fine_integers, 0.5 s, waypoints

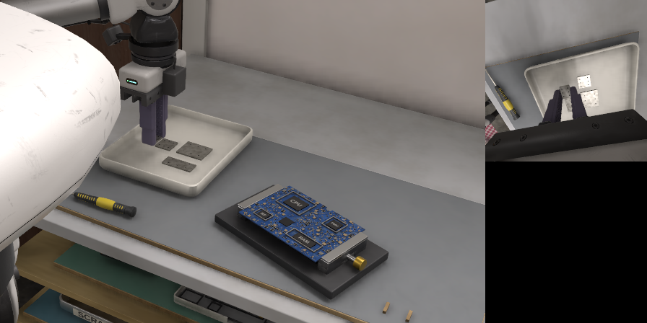R 706 73 55, 0 0 -100, 100 0 0, 17. Camera -69 -409 562, 79 34 -52, 43 -90 7
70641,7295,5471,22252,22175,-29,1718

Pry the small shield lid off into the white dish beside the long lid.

70599,7202,3191,22261,22168,-34,24
